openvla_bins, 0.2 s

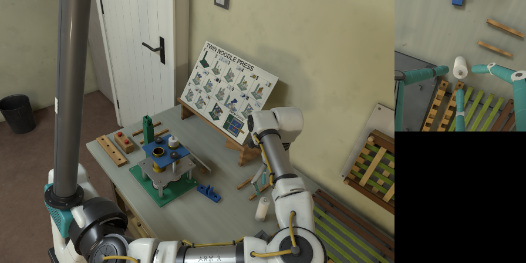R 230 195 975, -4 76 65, 86 -30 41, 47, tips 0 -29 199, 26 14 200, -26 15 200. Base. Camera 929, 4 -77 -64

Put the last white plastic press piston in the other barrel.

130 132 130 128 128 128 68 128 128 128 128 128 128 128 128 128 128 128 128
